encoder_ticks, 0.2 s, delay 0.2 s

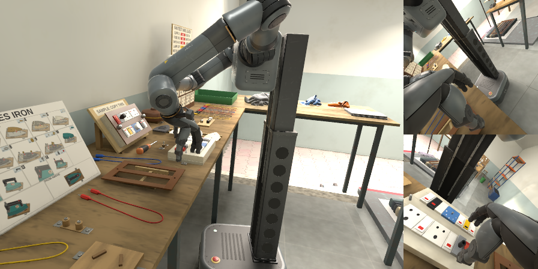R joints 51 11 -66 91 91 -91 -83, 328 124 100, -6 2 -100, -97 25 6, 71, tips 17 2 124, 28 90 125, 6 91 125, -13 40 64. L joints -19 113 -15 106 142 -74 -132, 290 471 158, 0 0 -100, 50 87 0, 72, tips 17 -2 124, 28 -91 125, 6 -91 125, -13 -41 66. Torso joints 760. Base. Camera 233 1246 463, 2 -95 -30, -100 -4 6
2629,2176,1299,3081,3085,1007,1103,71,17,2,124,28,90,125,6,91,125,-13,40,64,1835,3338,1872,3249,3663,1211,545,72,17,-2,124,28,-91,125,6,-91,125,-13,-41,66,760,0,0,2048

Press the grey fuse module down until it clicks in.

2602,2157,1312,3066,3131,998,1099,73,17,2,124,27,91,125,6,91,125,-13,40,66,1835,3338,1873,3249,3662,1210,546,73,17,-2,124,27,-91,125,6,-91,125,-13,-41,66,760,0,0,2048
